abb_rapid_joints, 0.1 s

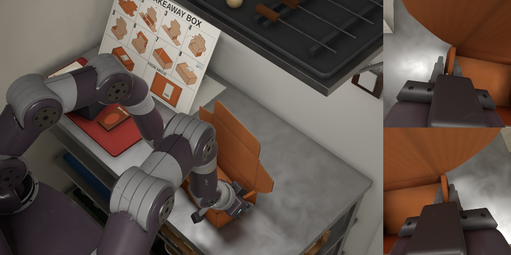R joints -16 46 35 91 32 -30 -8, 536 -115 33, 60 -10 -79, -16 -99 0, 14. L joints -11 44 40 80 4 -22 -3, 571 95 36, 60 -9 -79, -16 -99 -1, 21. Torso joints 806. Base. Camera -163 -623 1311, 46 47 -75, 71 -70 0
T_ROB_R: MoveAbsJ [-15.9,45.6,35.0,90.6,31.6,-30.2,-7.8], vmax, fine, tool0;
T_ROB_R: g_MoveTo 13.9;
T_ROB_L: MoveAbsJ [-11.2,44.2,40.0,79.7,4.5,-21.7,-2.9], vmax, fine, tool0;
T_ROB_L: g_MoveTo 21.1;
Set_torso [806.4];
Set_base [0.0,0.0,0.0];

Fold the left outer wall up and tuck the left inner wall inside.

T_ROB_R: MoveAbsJ [-15.8,45.6,35.0,90.6,31.7,-30.3,-8.1], vmax, fine, tool0;
T_ROB_R: g_MoveTo 11.1;
T_ROB_L: MoveAbsJ [-11.1,43.7,40.1,80.1,4.1,-22.1,-2.4], vmax, fine, tool0;
T_ROB_L: g_MoveTo 18.1;
Set_base [0.1,-0.1,0.0];
